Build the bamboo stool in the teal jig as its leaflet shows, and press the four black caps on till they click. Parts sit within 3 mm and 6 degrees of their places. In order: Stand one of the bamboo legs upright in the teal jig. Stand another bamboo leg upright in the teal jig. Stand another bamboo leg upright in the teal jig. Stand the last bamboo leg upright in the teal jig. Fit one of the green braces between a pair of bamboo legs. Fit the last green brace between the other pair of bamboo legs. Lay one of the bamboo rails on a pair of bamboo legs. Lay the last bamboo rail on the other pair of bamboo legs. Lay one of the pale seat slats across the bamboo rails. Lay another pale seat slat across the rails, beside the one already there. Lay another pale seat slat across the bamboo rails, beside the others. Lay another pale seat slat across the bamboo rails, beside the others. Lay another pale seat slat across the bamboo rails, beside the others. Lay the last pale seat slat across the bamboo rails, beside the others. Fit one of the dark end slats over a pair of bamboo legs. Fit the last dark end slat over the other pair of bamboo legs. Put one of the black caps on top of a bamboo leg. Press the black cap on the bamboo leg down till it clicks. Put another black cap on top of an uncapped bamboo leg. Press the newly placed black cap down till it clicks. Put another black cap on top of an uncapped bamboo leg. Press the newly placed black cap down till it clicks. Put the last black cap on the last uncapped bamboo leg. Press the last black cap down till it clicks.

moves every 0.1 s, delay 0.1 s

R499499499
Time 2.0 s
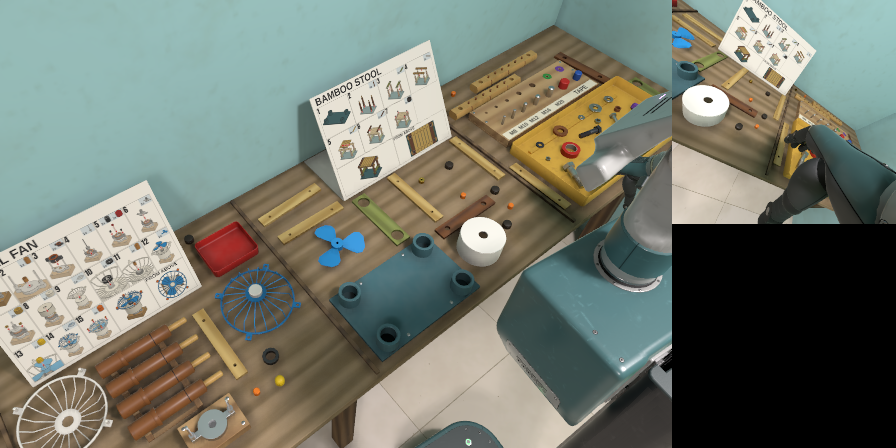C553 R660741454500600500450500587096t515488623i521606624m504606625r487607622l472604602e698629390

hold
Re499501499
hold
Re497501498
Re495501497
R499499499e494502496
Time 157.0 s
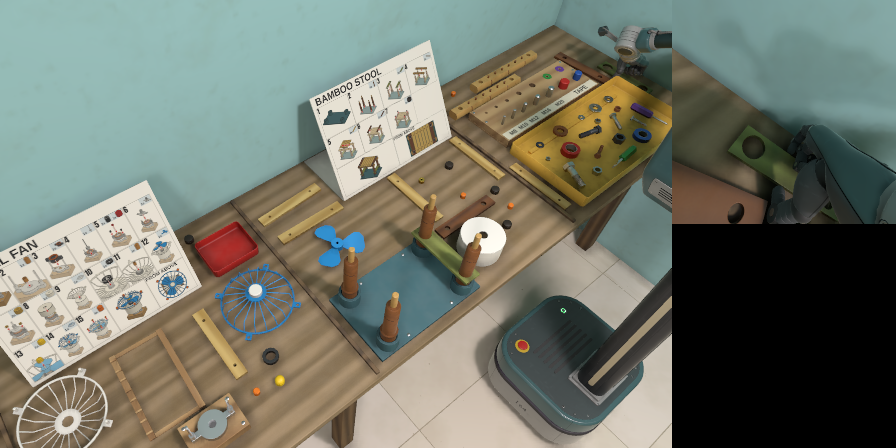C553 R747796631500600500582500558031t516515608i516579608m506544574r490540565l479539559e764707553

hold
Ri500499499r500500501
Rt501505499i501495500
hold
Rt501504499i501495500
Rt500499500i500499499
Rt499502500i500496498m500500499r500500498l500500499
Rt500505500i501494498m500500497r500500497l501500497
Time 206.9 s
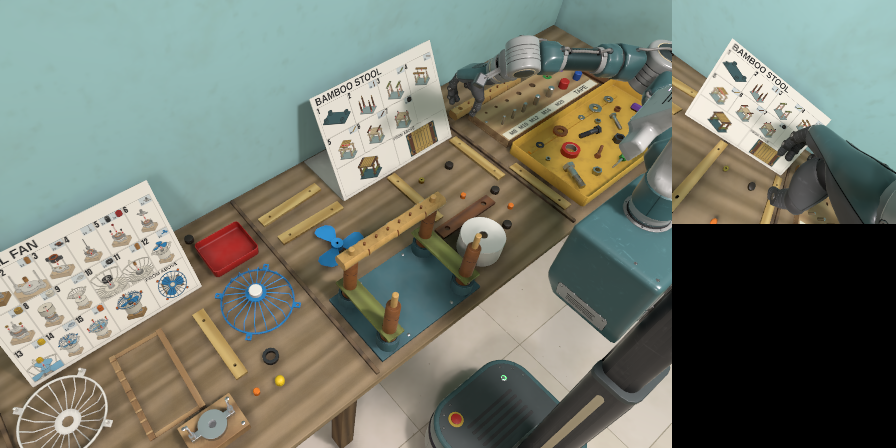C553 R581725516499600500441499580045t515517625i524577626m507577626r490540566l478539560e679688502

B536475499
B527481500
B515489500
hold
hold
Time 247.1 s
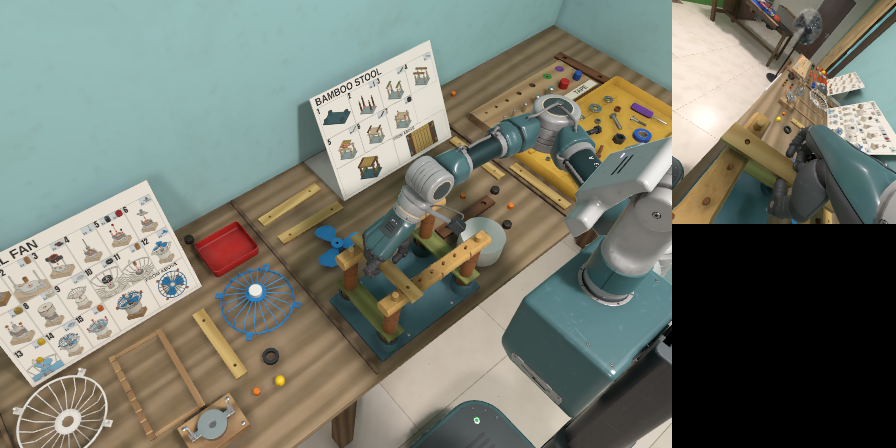C553 R528745407500600499420500440020t517522606i517572607m506543574r490540566l478539559e615698465

hold
R500501499
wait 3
R500497498t499499500i500501500
R500493498
R499486499500501501500
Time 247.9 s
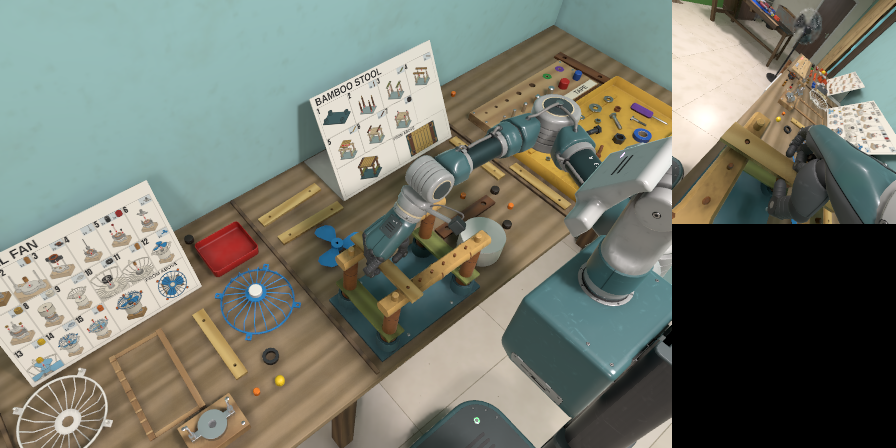C553 R528744407500600499420500440021t517522606i517573607m506543574r490540566l478539559e616698465

R498481501500502501500
R496477504500504500500
R494476507500506499500
R493479508500507500500
R493485508500507500500
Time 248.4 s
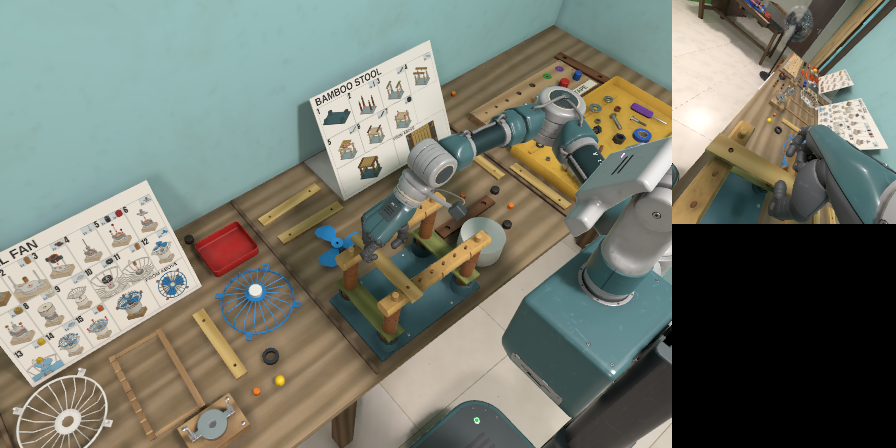C553 R526734410499600499416499446022t516521606i517573607m506543574r490540566l478539559e616693465

R494490506501506500500
R496494504501504500500
R498498501500502500500
R499499500500501500500
hold
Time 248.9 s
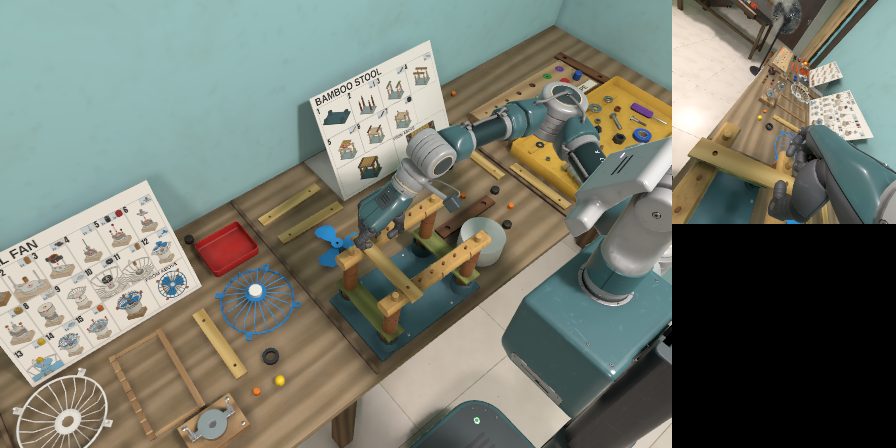C553 R524730412500600499412499453022t516521606i517573607m506543574r490540566l478539559e615690465

hold
hold
B506499500
B517498500
R499501500 B529497500
B538496501
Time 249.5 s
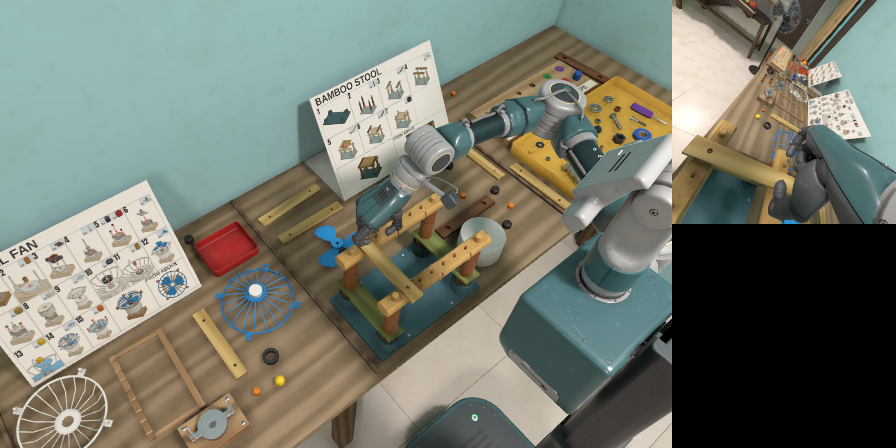C553 R522730416499600500412499453022t516521606i517573607m506543574r490540566l478539559e614690467

B543495501
B545495501
B542496500
B535497501
B525497501
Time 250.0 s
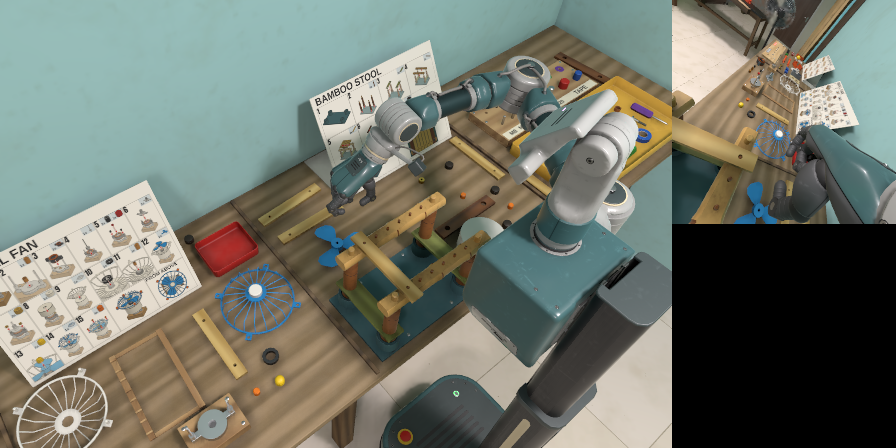C553 R509730436500600499412499453022t516521606i517573607m506543574r490540566l478539559e602690486

B513498500
hold
hold
hold
hold
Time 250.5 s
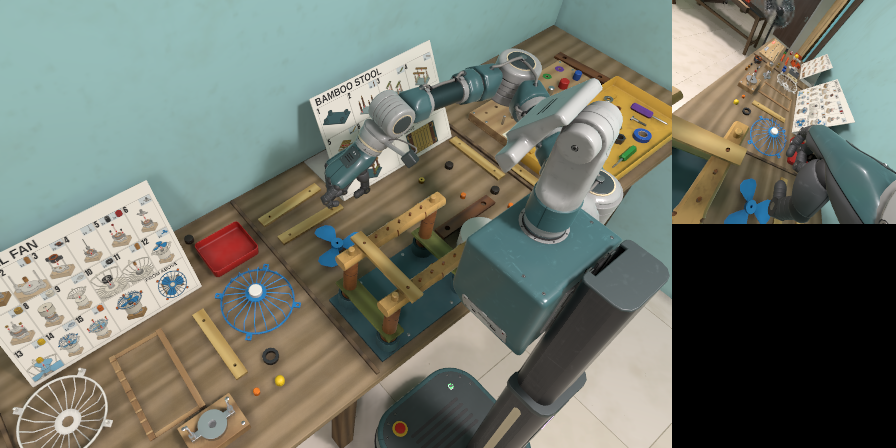C553 R508730439499600500412499453022t516521606i517573607m506543574r490540566l478539559e598690492

hold
hold
hold
hold
R497500502500502500500
R493500508500505500500
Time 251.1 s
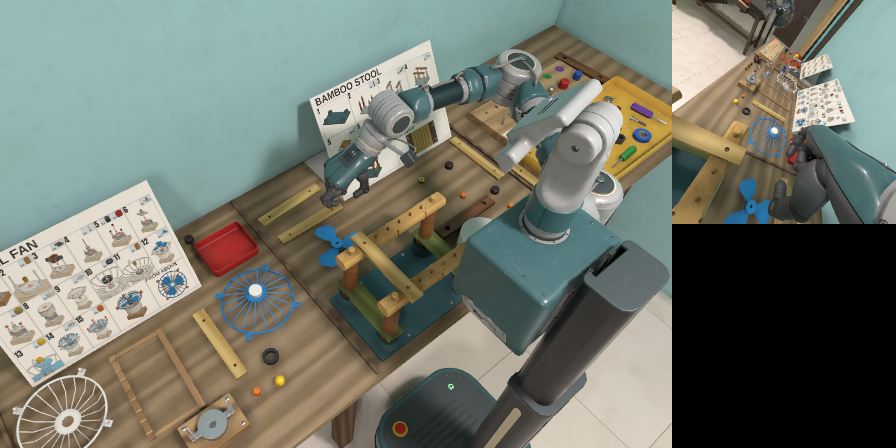C553 R507730440500600499412499453022t516521606i517573607m506543574r490540566l478539559e598690492

R487500516500509500500
R482500523500512500500
R477500530500515500500
R474500535500518500500
R473500537501519500500e490494497
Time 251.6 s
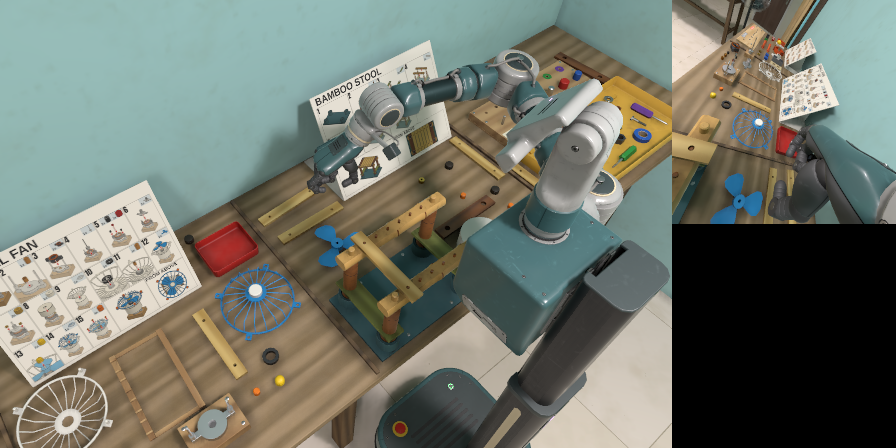C553 R499730450500600499405499469022t516521606i517573607m506543574r490540566l478539559e597690492

R472500537501519500500e487494496
R472499536501519500500e485495495
R472500536501519500500e483496494
R472500537501519500500
R473501536501519501500
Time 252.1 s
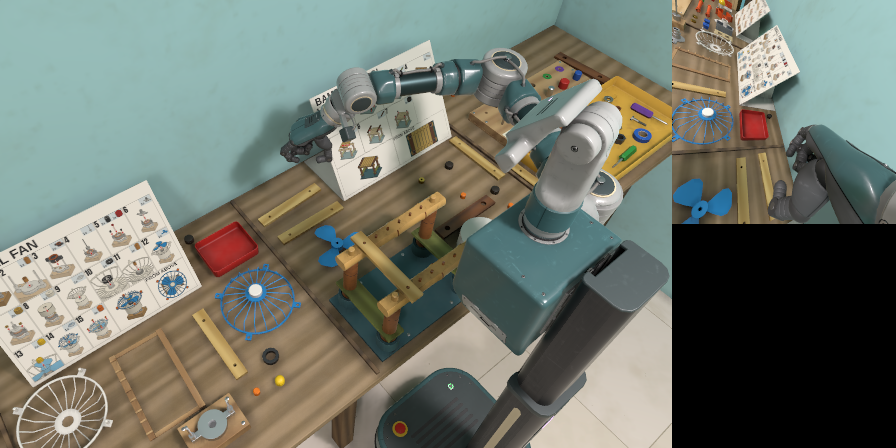C553 R485730471500600499400500504022t516521606i517573607m506543574r490540566l478539559e589687489

R476506532501519501500
R480512527501519500500
R485522519501519500500
R489532512500519500500e486510493
R494541506500519500500e487513493
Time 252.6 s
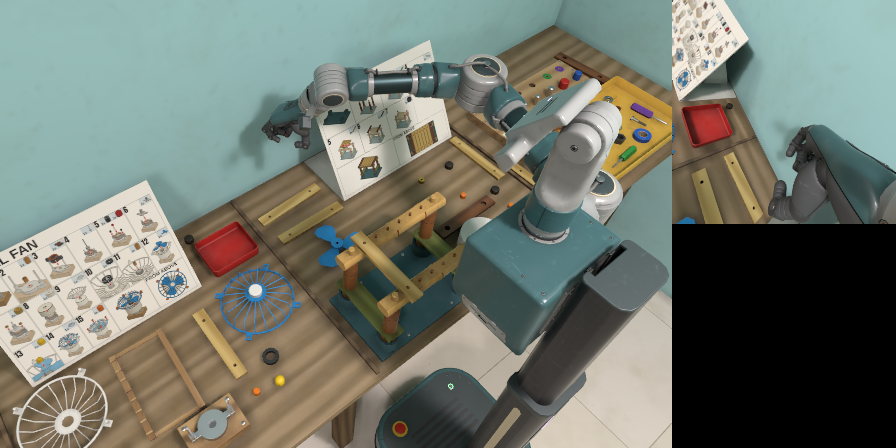C553 R473736488500600500408500539022t516521606i517573607m506543574r490540566l478539559e578689485

R497545502501519501500
R498547499501518500500
R499546499501517500500
R499549499501515500500e485524489
R499549500500511500500e488525489
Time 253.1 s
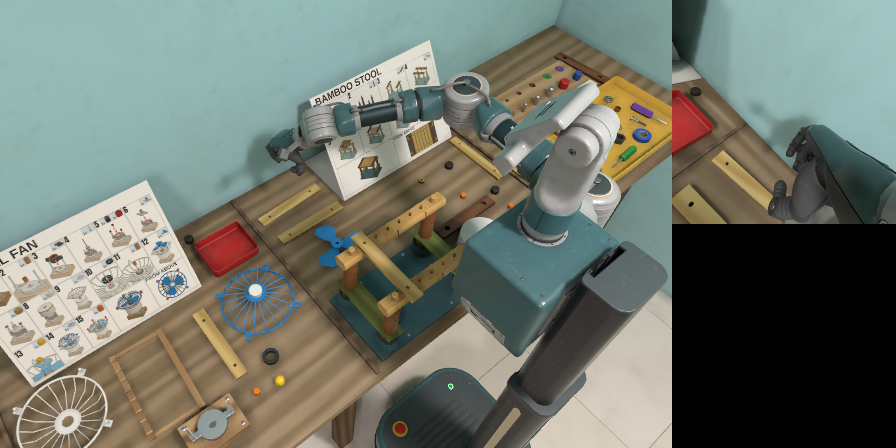C553 R471760490500600500426500567022t516521606i517573607m506543574r490540566l478539559e572698482

R499546499500506500500e489525489
R500540498500503500500e494523491
R500527499
R500517498
R500507499
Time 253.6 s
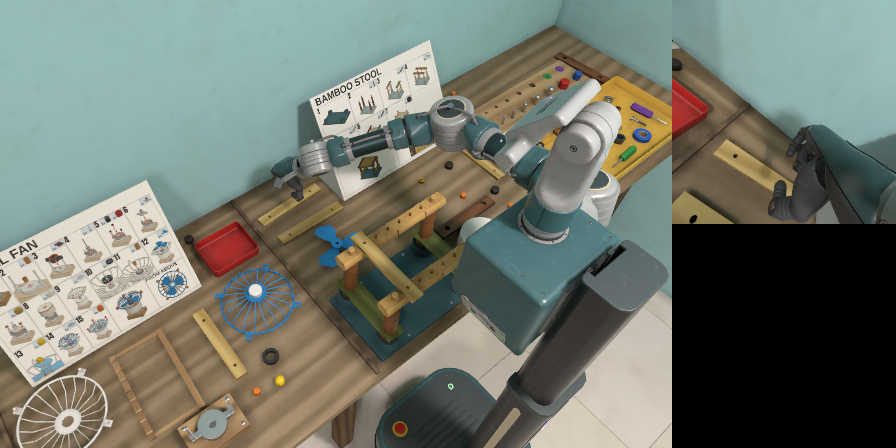C553 R471782491500600499434500575022t516521606i517573607m506543574r490540566l478539559e567710477

R501502499
hold
hold
hold
hold
R500507499
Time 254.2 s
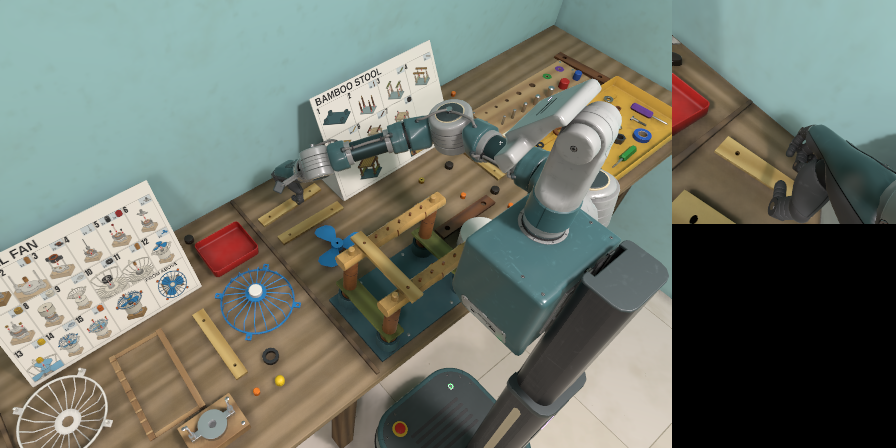C553 R471784491500600500434500575022t516521606i517573607m506543574r490540566l478539559e567711477

R500515500501501500500
R501522499
R500524499500501500500
R500519499
R500511499
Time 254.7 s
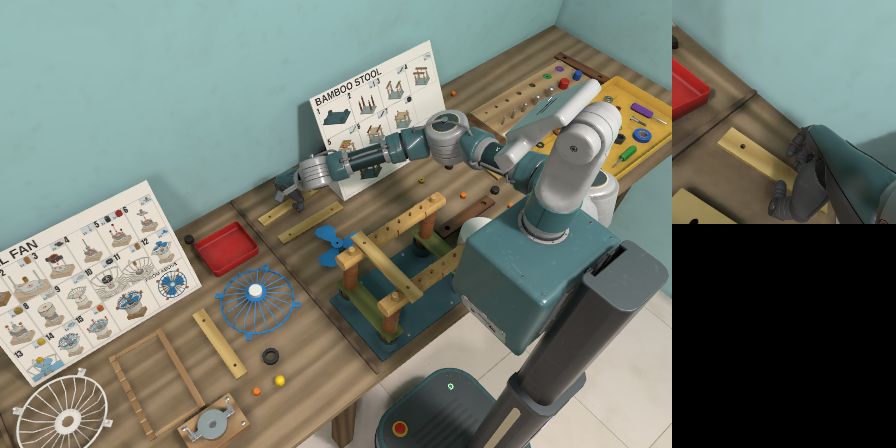C553 R471795491500600500435500576022t516521606i517573607m506543574r490540566l478539559e566718473

R501504499
hold
hold
R500500499
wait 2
R500501498
R500503498
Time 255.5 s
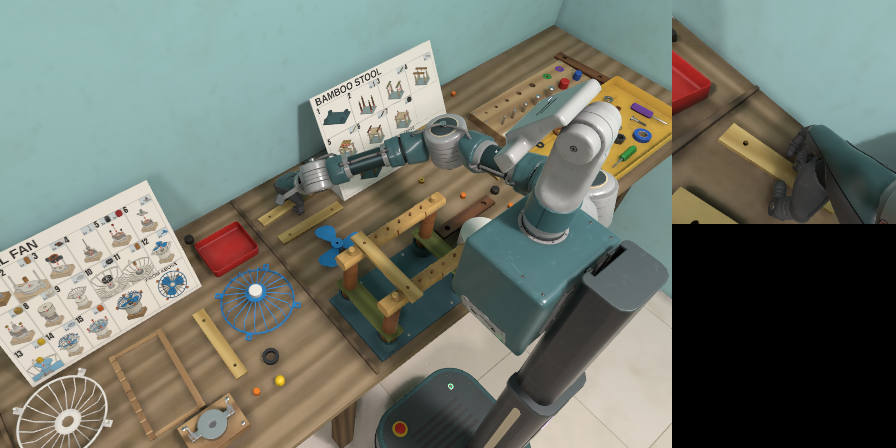C553 R471796491500600500435500576022t516521606i517573607m506543574r490540566l478539559e566719473

R500504499
R500504499
R500499499
R501499498
Ri500500501
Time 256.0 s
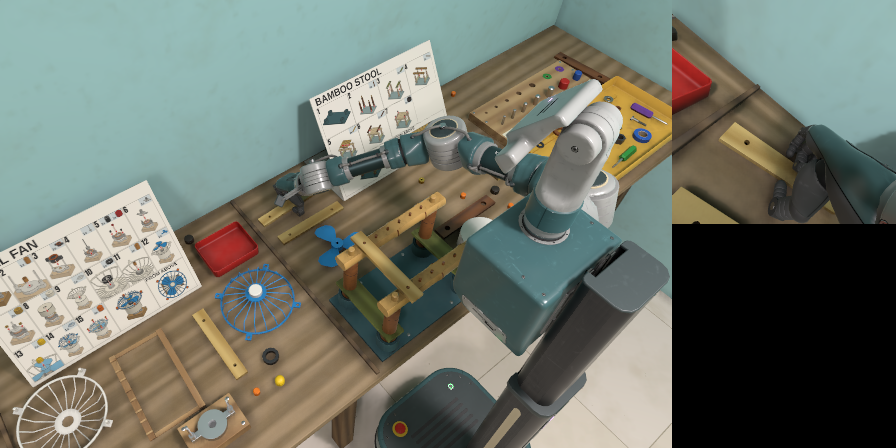C553 R471797491500600500435500576022t516521606i517573607m506543574r490540566l478539559e565719472

hold
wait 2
Rt500502500i500498500
R500499499t501505500i501495500
hold
Ri501495500
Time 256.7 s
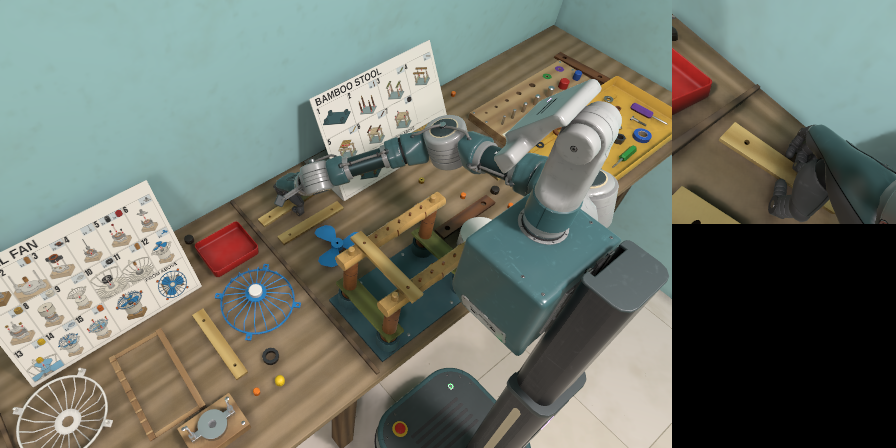C553 R471797491500600500435500576018t517524606i517570608m506543574r490540566l478539559e566719473

Ri500495500
Rt500498500i500499500
Rt500501499i500497498m500500498r500500498l501500499
Rt500504498i501496497m500500497r500500497l501500497
Rt500505498l501500498
Rl501500498
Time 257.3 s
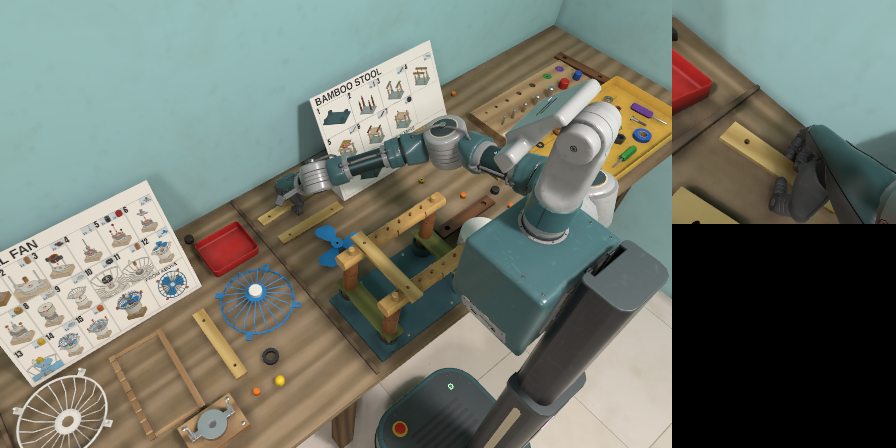C553 R471797491500600500435500576015t517526606i517567607m506543572r490540564l479539558e565719473

Rl501500498
Rt500503499
Rl500499499
Rl501499499
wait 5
R501499499
hold
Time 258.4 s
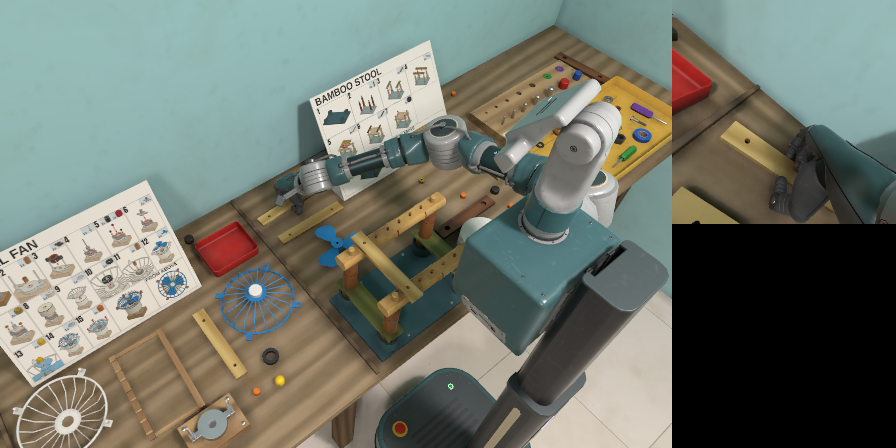C553 R471797491500600500435500576014t517526606i518568607m506543571r490540563l480538555e566719473

hold
hold
R501495499
R501490499
R500480499
R500470499
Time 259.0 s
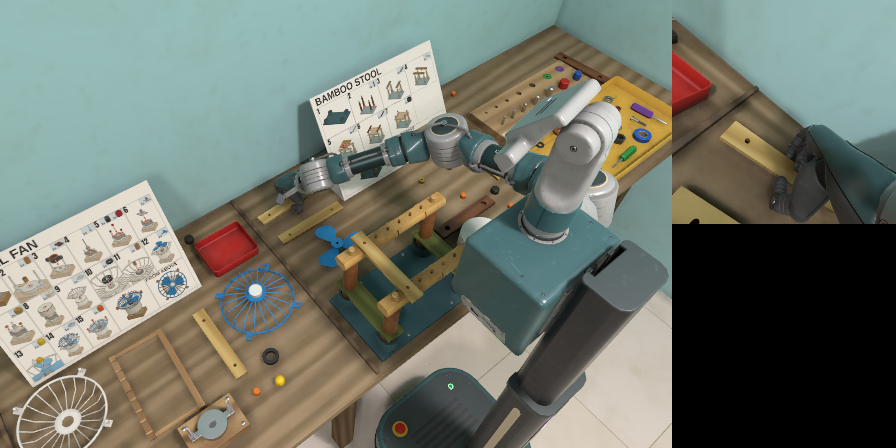C553 R471795491500600500435500576014t517526606i518568607m506543571r490540563l480538555e566718474

R500458499
R502451498500499500500e505473511
R505447497500496500500e509470513
R508446496500493501500e515471515
R512447494500489501500e520472516
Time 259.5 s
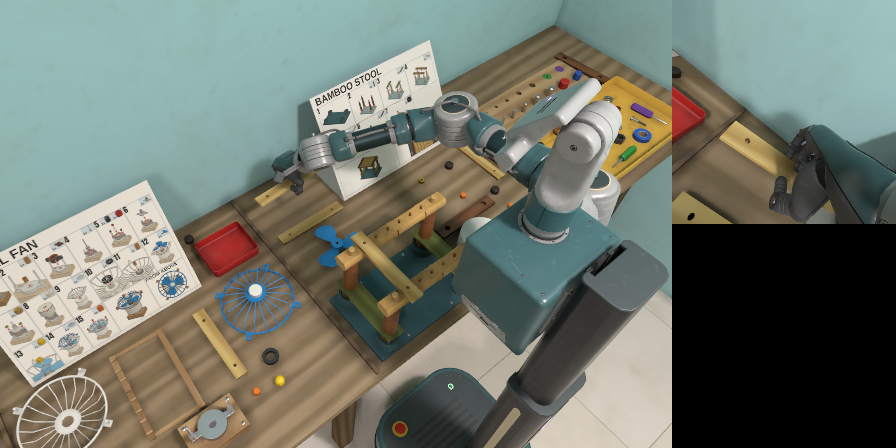C553 R472770491499600500432499574014t517526606i518568607m506543571r490540563l480538555e572703481

R516449492500486501500e525474516
R519450490500483502500e529476516
R521453490500481502500
R526458488500480502500
R530464485500480502500
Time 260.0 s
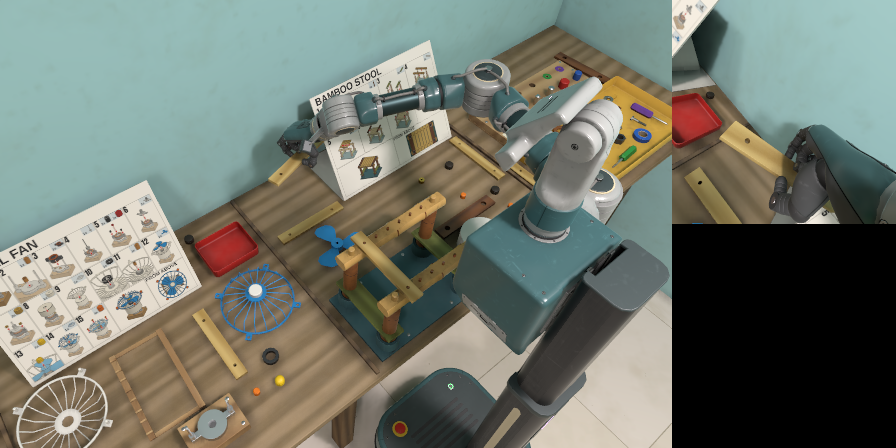C553 R480745487496600500416496554014t517526606i518568607m506543571r490540563l480538555e585692488

R537472482500481502500
R541479481500481502500e545493509
R540486481500483502500e542495506
R535490483500485501500
R525493487499489501500
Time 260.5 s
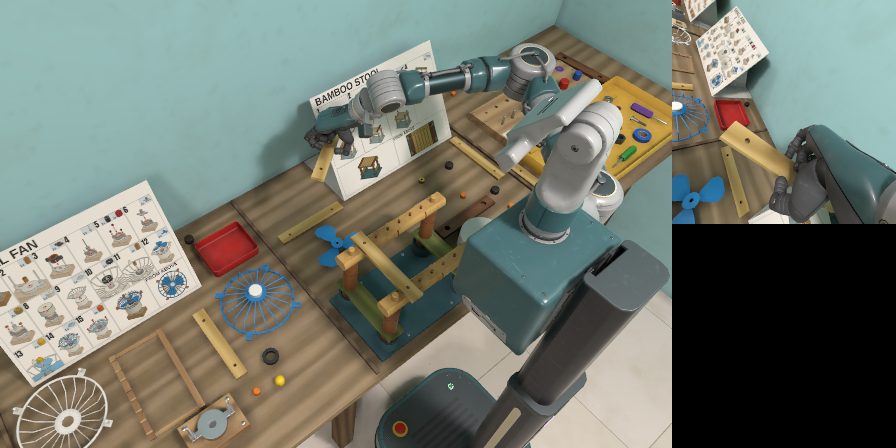C553 R500731478491600499403492523014t517526606i518568607m506543571r490540563l480538555e608687494

R515496491499493500500
R507499495
R502499498500499500500
hold
R500500498
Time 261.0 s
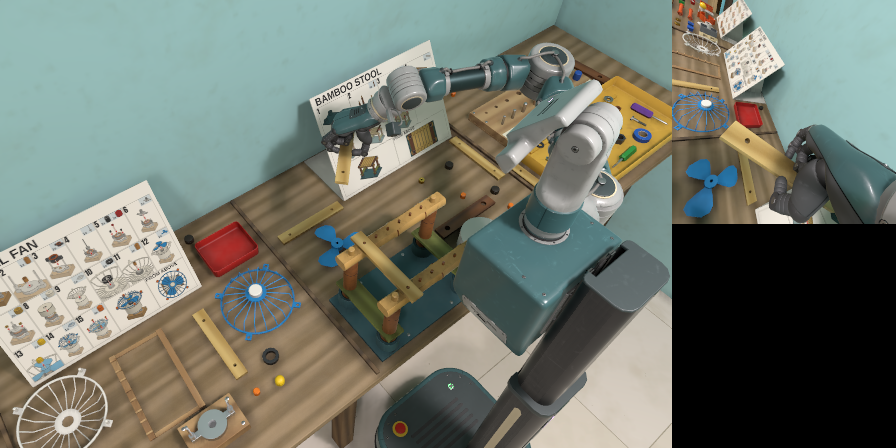C553 R508729475491600498401491511014t517526606i518568607m506543571r490540563l480538555e616687494

hold
B495506500
B486516500
B476528499
B469537499
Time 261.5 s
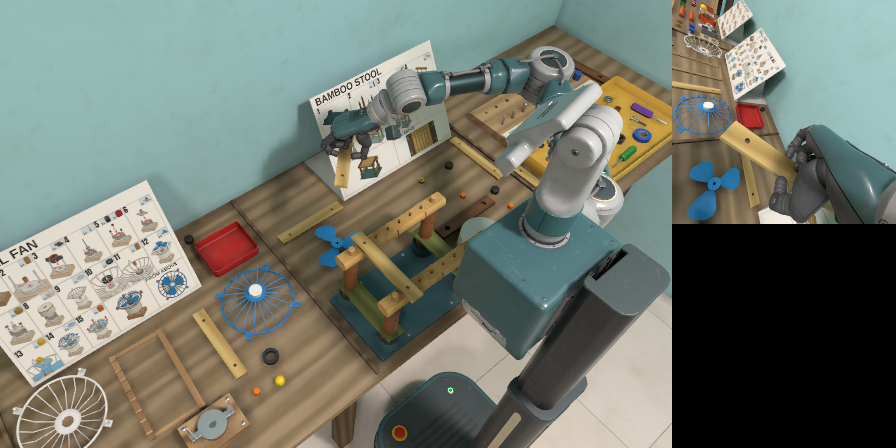C553 R507730470490600497401491511014t517526606i518568607m506543571r490540563l480538555e615687491

B464544499
B462546499
B462545499
B466541500
B472534500
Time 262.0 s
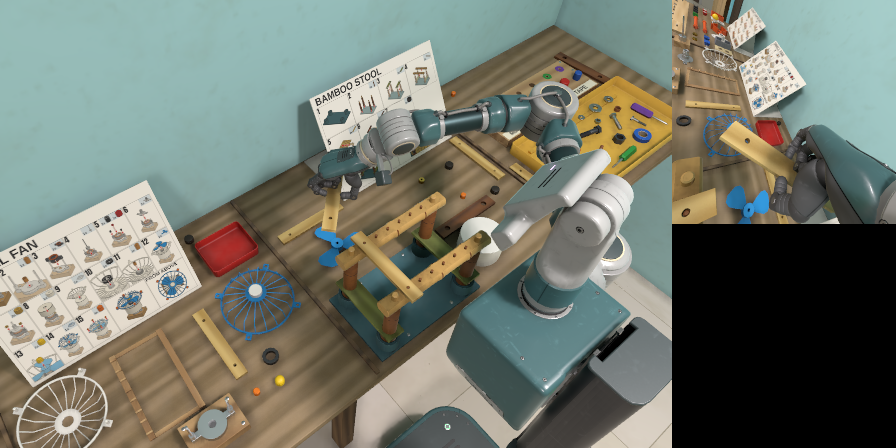C553 R500729439491600498401491512014t517526606i518568607m506543571r490540563l480538555e609687462

B480524500
B489513499
hold
hold
hold
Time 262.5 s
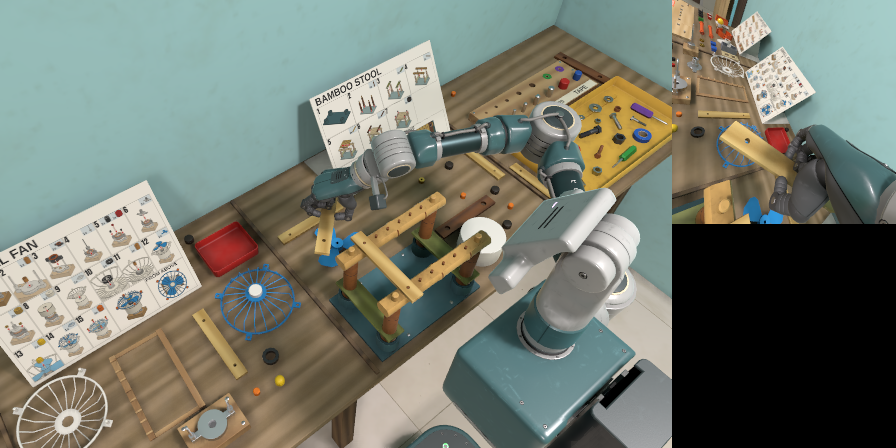C553 R498729428491600498401491512014t517526606i518568607m506543571r490540563l480538555e606688447

hold
hold
hold
hold
hold
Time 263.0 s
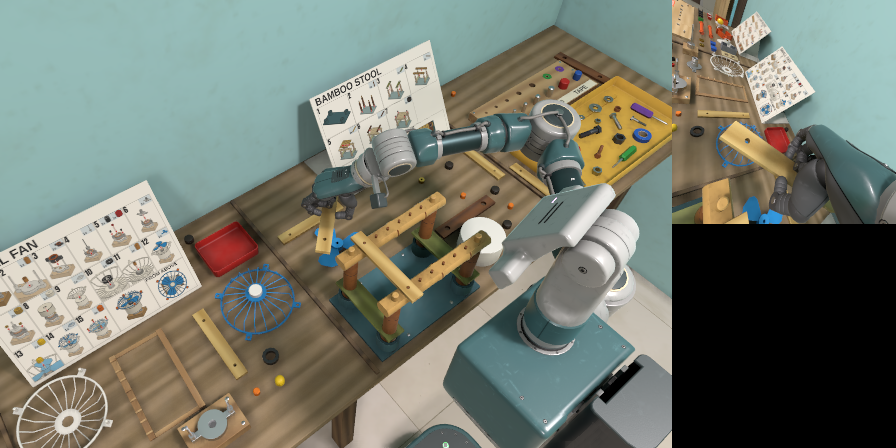C553 R498729429491600498401491512014t517526606i518568607m506543571r490540563l480538555e606687448

R504500497500498500500
R508501495500495501500
R515501492501491501500
R521502489501488501500
R527503487500485502500
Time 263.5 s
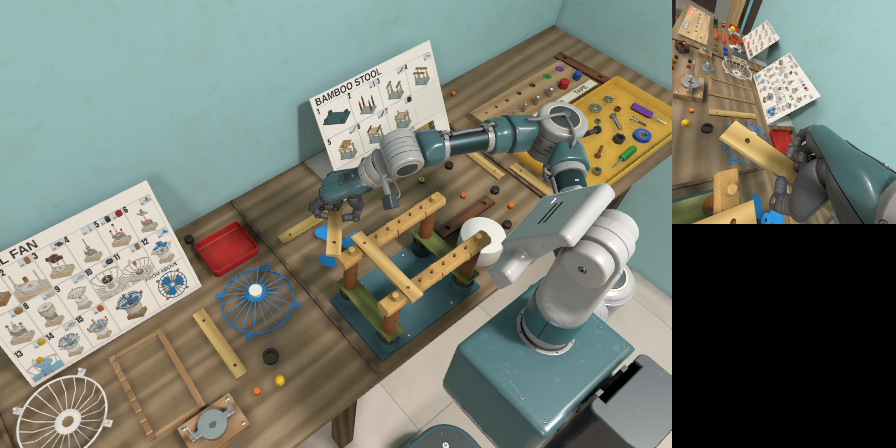C553 R503730427490599498401490502014t517526606i518568607m506543571r490540563l480538555e610688448

R530505485500482502500
R532505485500481502500
R532504485500481502500
R532504484500481502500
R531505484500481502500
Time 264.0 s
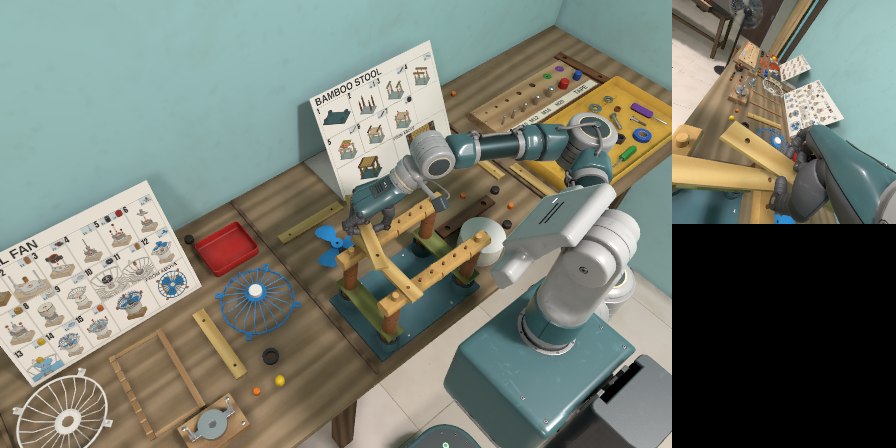C553 R519732419486599494406485470014t517526606i518567607m506543571r490540563l480538555e626694446

R530507485500481501500e523506493
R527509487500483501500
R521510489500487501500
R515512492500491501500
R508511495500495500500
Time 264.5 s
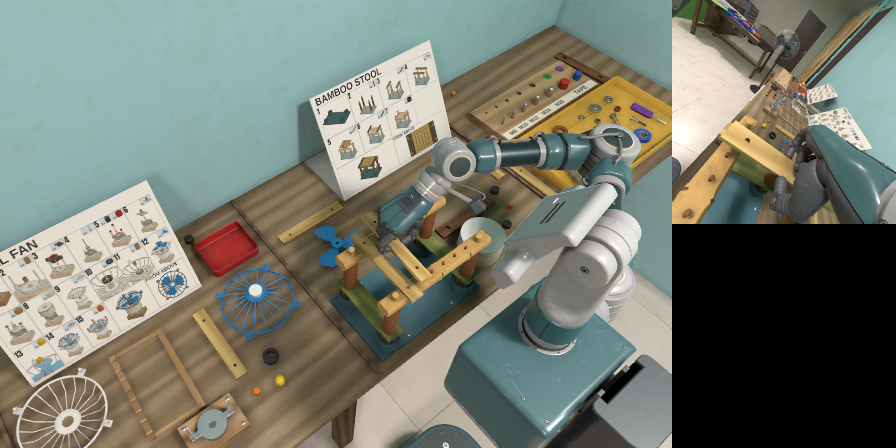C553 R533737413485598491419483443014t517526606i518568607m506543571r490540563l480538555e637698442

R503509497500498500500
R501505498
hold
hold
hold
R499501498500500499500
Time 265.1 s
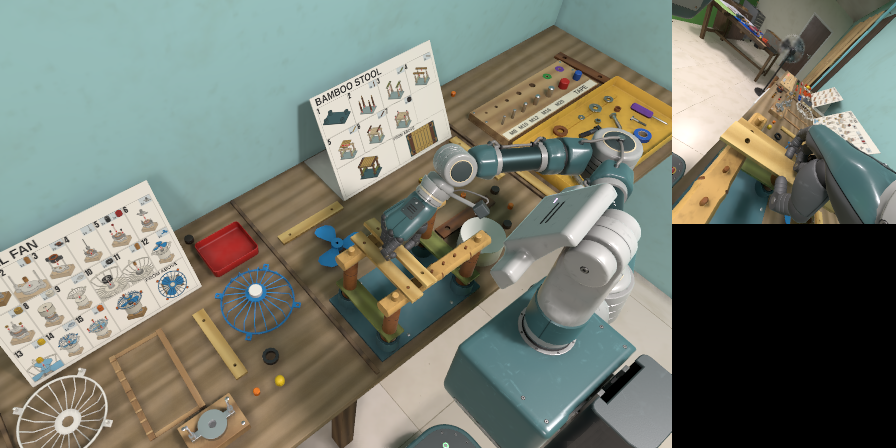C553 R535740412485598490421482441014t517526606i518568607m506543571r490540563l480538555e639700441

R499503498500499499500
R499505498500499499500
R500506498
R500505498
R500505499
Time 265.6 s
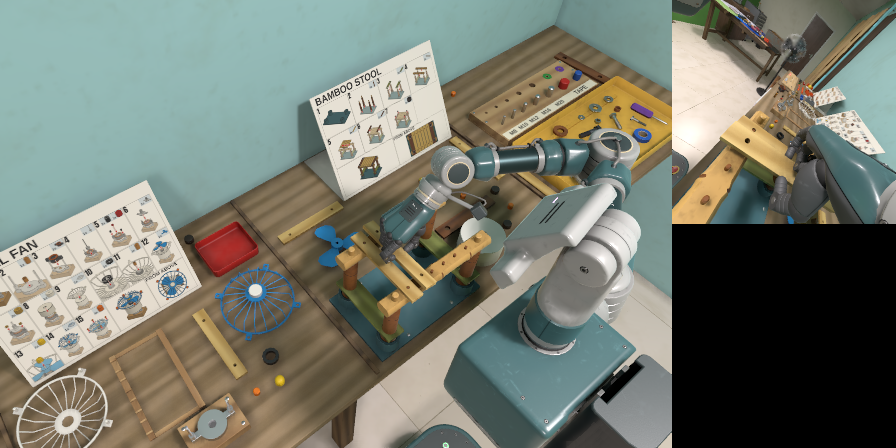C553 R535742412487599490421483440014t517526606i518568607m506543571r490540563l480538555e638700442

R500505499
R500505498
R499505498
R500499499l500500499
R500499499i500497500
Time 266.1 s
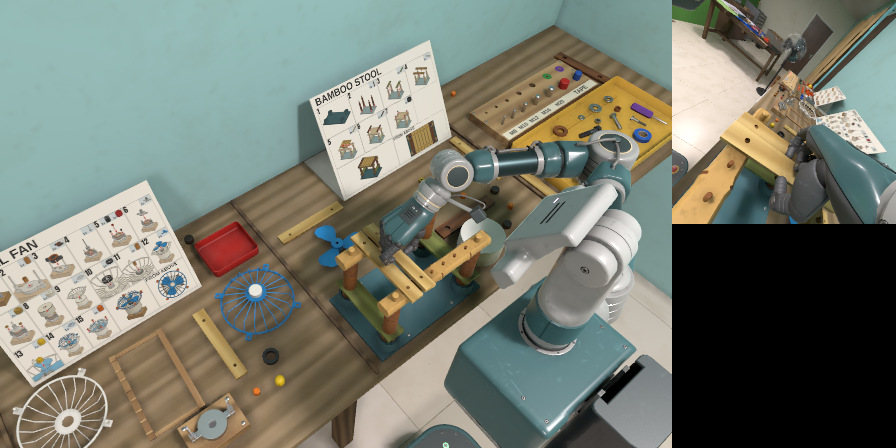C553 R535744412486599490422483440014t518526606i518568606m506543571r490540563l480538555e638701441

hold
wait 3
Rt500502499
Rt500501500i500499500
Rt500499500i500501500
hold
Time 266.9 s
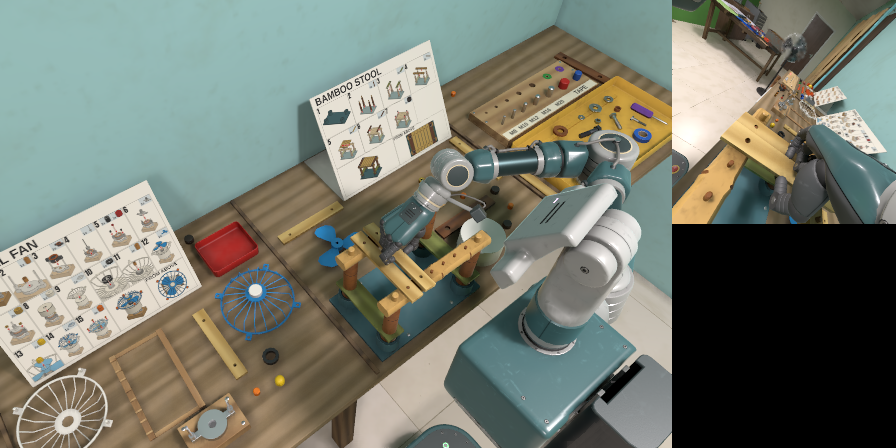C553 R535744412487599490422483440015t517526606i517568607m506543571r490540563l479538554e638701441

Rt500498500i500502500
Rt500497500i500503500
hold
hold
hold
Ri499501501
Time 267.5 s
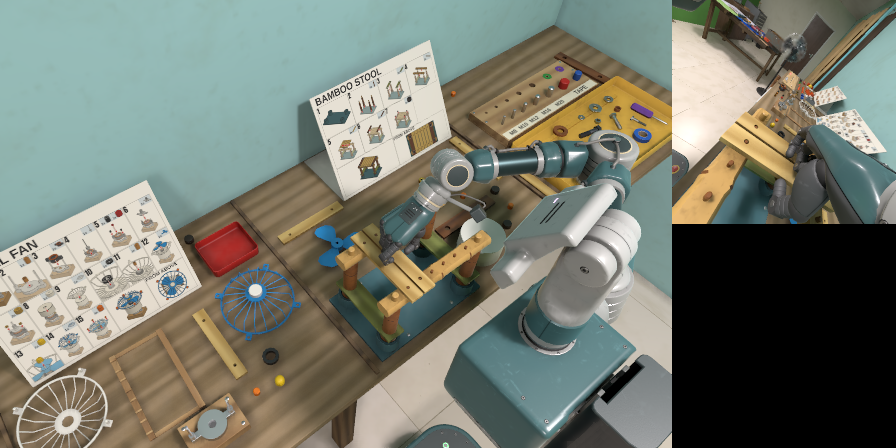C553 R535744412487599490422483440020t517523606i517571607m506543571r490540563l479538554e638701441

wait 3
R499496499i499502501
R499491499500500499500
R499484502t499499500i500501500m500500501r500500501l500500501
R498480507m500500502r500500502l500500503
R496479517501500499500
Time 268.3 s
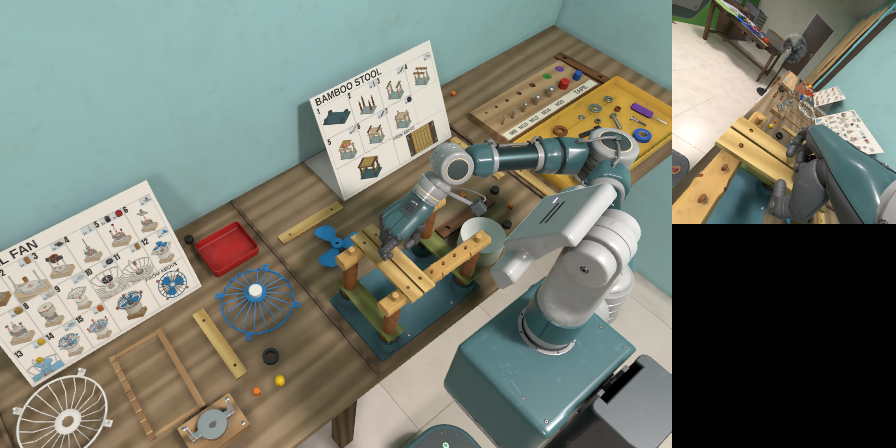C553 R534739413487599490421484440021t517522606i517573607m506543571r490540563l479538555e638700442

R494482527502500498500t500499500m500500502r500500502l500501503
R491489537502500497500l500501502
R490496543503500497500e486497505
R490502546503500497500l500500501e484498505
R490507546503500496500l500500501e482501505
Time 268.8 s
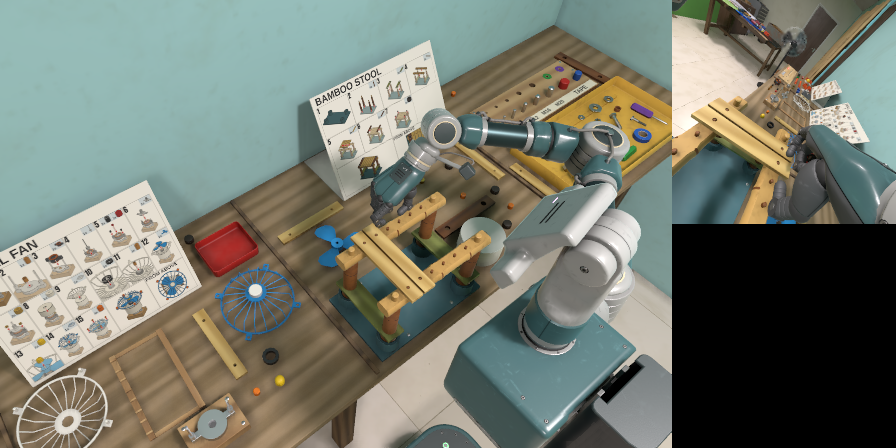C553 R530733435492599493421489440022t517521606i517573607m506543574r490540566l479539559e631697444

R490515543503500496500e480504505
R491521540504500497500e479504505
R492522534504500497500
R494520527503500498500
R496516517502500498500
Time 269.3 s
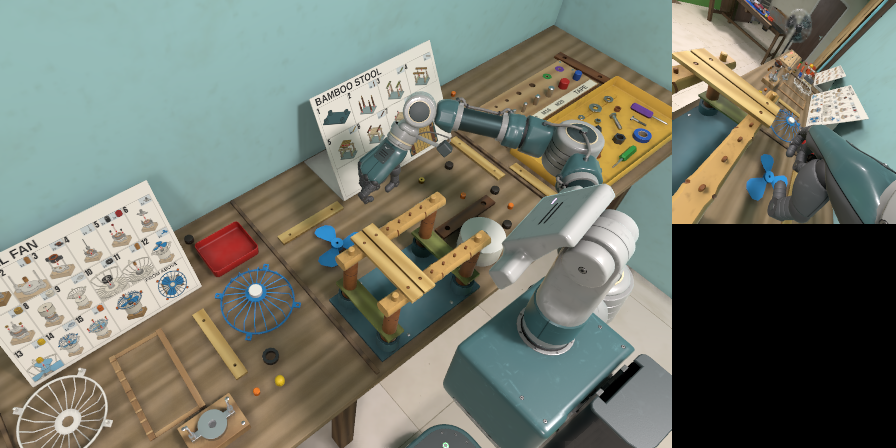C553 R526742454498600497421496439022t517521606i517573607m506543574r490540566l479539559e622699446

R498511510
R499504504
hold
R499499499
hold
hold
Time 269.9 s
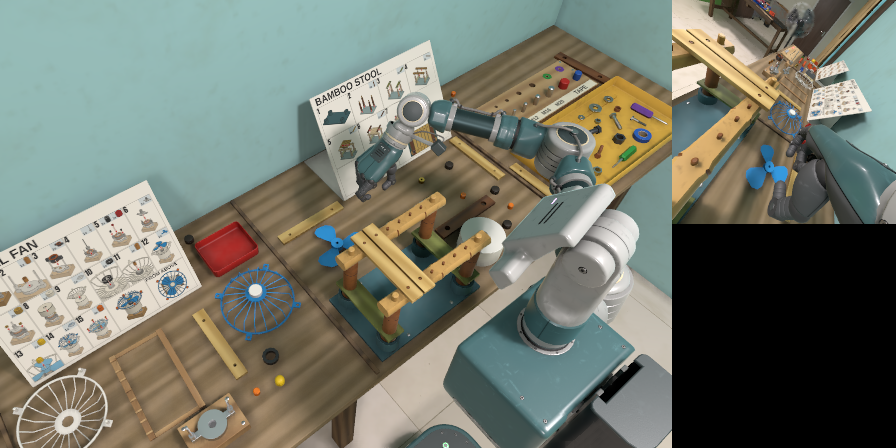C553 R526747459499600499421498439022t517521606i517573607m506543574r490540566l479539559e618701447

B500504500
B499512500
B498522500
R498499496 B497531500
B496539500
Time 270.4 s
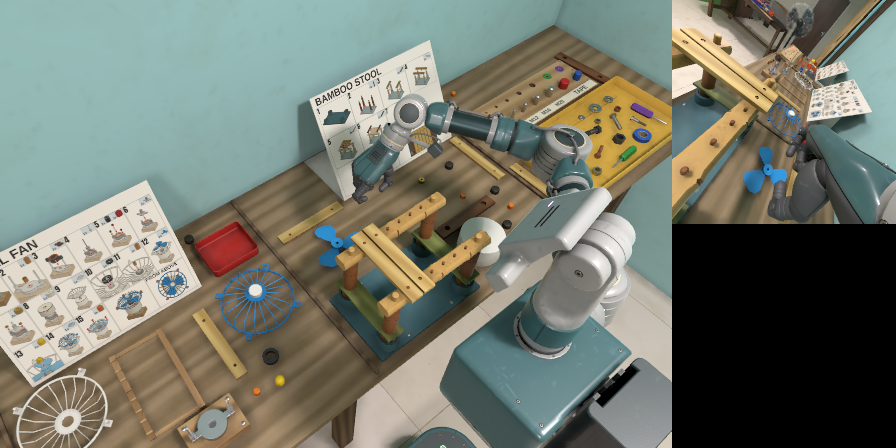C553 R521747455499600499421498439022t517521606i517573607m506543574r490540566l479539559e612701441

B496546500
B495552501
B495558501
B494563500
B494566500
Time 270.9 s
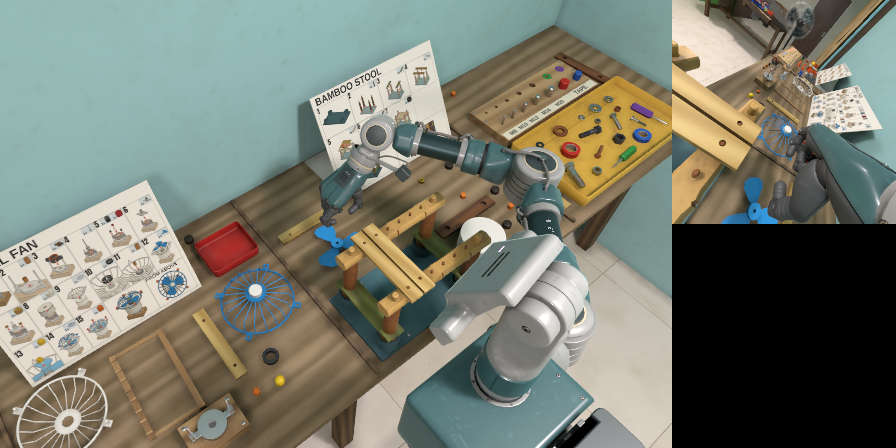C553 R501747436499600499421498439022t517521606i517573607m506543574r490540566l479539559e590701422

B494568500
B494570500
B493571500
B493570501
B494567501
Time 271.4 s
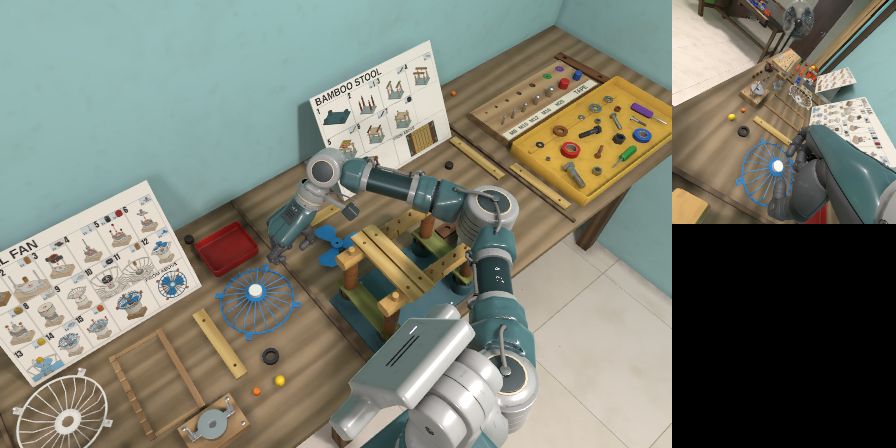C553 R476747413499600499421498439022t517521606i517573607m506543574r490540566l479539559e568701401

B495564500
B495560500
B495555500
B495548500
B496541500
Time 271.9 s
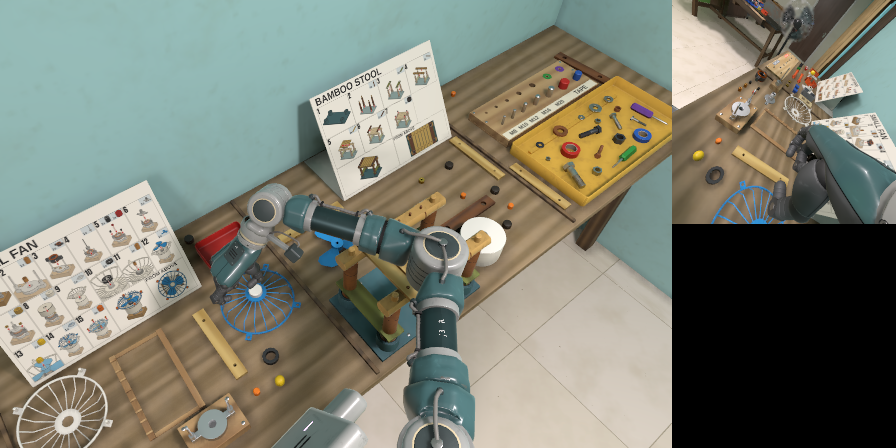C553 R451747390499600499421498439022t517521606i517573607m506543574r490540566l479539559e543701378

B497534500
B498526500
B498517500
B499508500
hold
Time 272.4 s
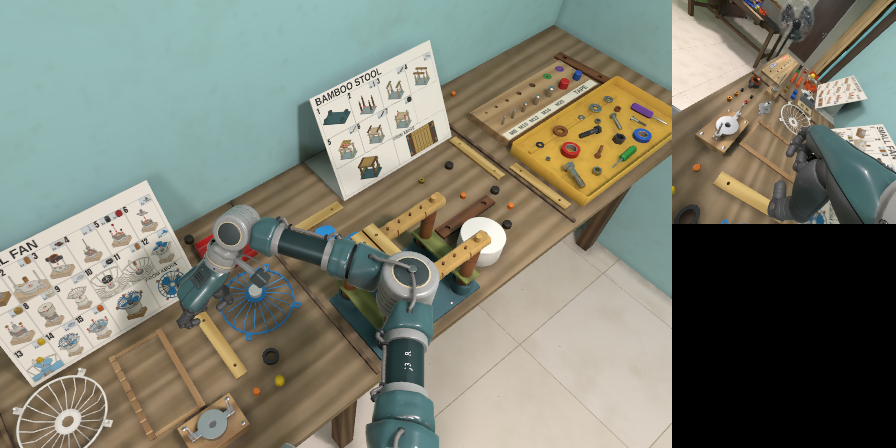C553 R438747378499600499421498439022t517521606i517573607m506543574r490540566l479539559e531701367

hold
hold
hold
hold
hold
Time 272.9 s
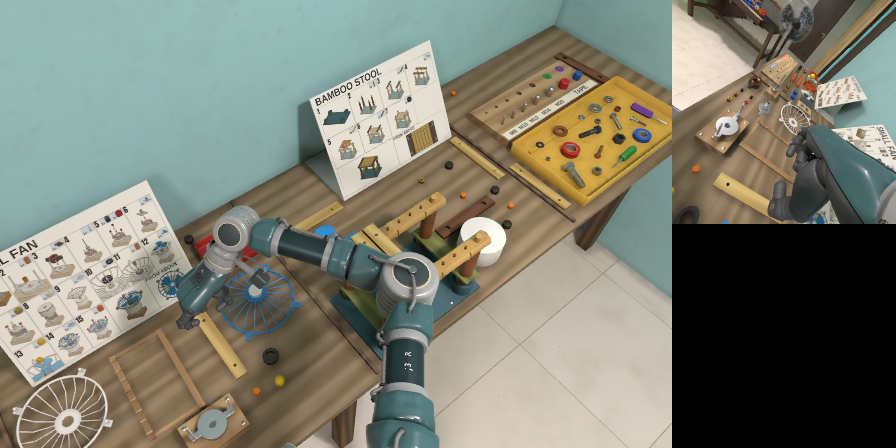C553 R438747378499600499421498439022t517521606i517573607m506543574r490540566l479539559e531701366

hold
R500503501
R500509504
R500518506
R500526507
